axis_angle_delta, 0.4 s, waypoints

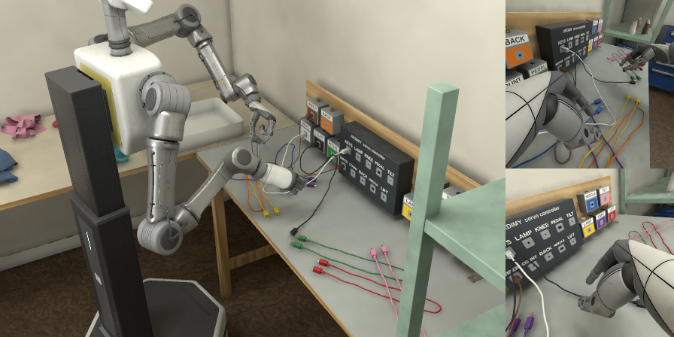R 422 -378 922, 69 17 -71, 25 -97 1, 12, tips 15 30 134, 16 71 136, 7 47 80, -11 44 71. L 498 -87 945, -56 -32 -77, -49 87 0, 12, tips 15 -30 134, 17 -71 136, 7 -47 80, -11 -44 71. Base. Camera -610 -1527 1916, 51 69 -52, 79 -62 -4

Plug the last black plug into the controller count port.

right position: -0.1 -0.2 -0.1; rotation: 0.84 -0.30 0.44 0.2; gripper: 1.2; thumb: 0.0 -0.1 0.0; index: 0.0 0.0 0.0; middle: 0.0 0.0 0.0; ring: 0.0 0.0 0.0
left position: 0.0 -0.2 0.0; rotation: 0.94 -0.29 -0.18 0.2; thumb: 0.0 0.0 0.0; index: 0.0 0.0 0.0; middle: 0.0 0.0 0.0; ring: 0.0 0.0 0.0
base: -1.8 -10.3 -4.9
